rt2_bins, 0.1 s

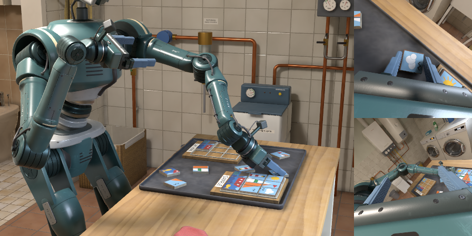R 376 -144 1218, 32 94 -10, 85 -33 -40, 110. L 655 196 825, 54 57 -62, 72 -69 -1, 50. Base. Camera 1295 -1336 1426, -54 80 -26, 83 56 0

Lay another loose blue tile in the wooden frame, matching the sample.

0 128 128 128 128 128 128 0 128 128 130 128 128 128 143 128 128 128
